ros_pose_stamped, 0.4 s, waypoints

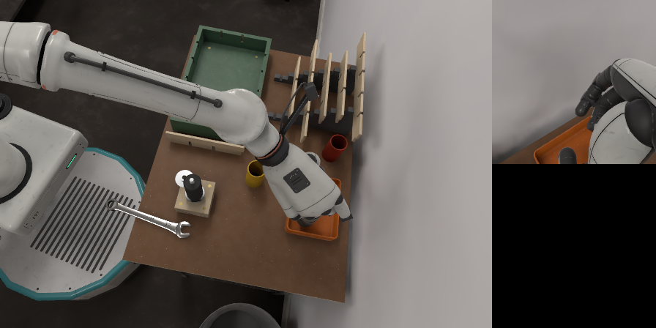R 833 226 117, 39 40 -83, 74 -67 3, 32, tips 22 29 159, 22 103 160, 8 62 106, -14 57 94, -30 56 85. Camera 701 -68 772, -8 39 -92, 93 36 7
pose: {position: {x: 0.8335, y: 0.2256, z: 0.1170}, orientation: {x: -0.871, y: -0.393, z: -0.272, w: 0.108}}
gripper: {position: 0.0321}
thumb: {thumb_x: 0.0217, thumb_y: 0.0292, thumb_z: 0.1592}
index: {index_x: 0.0223, index_y: 0.1035, index_z: 0.1605}
middle: {middle_x: 0.0085, middle_y: 0.0617, middle_z: 0.1056}
ring: {ring_x: -0.0139, ring_y: 0.0569, ring_z: 0.0941}
little: {little_x: -0.0302, little_y: 0.0556, little_z: 0.0849}

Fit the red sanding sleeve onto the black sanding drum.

pose: {position: {x: 0.8369, y: 0.2721, z: 0.1118}, orientation: {x: -0.763, y: -0.578, z: -0.225, w: 0.183}}
thumb: {thumb_x: 0.0218, thumb_y: 0.0293, thumb_z: 0.1592}
index: {index_x: 0.0219, index_y: 0.1034, index_z: 0.1604}
middle: {middle_x: 0.0085, middle_y: 0.0617, middle_z: 0.1057}
little: {little_x: -0.0299, little_y: 0.0556, little_z: 0.0851}
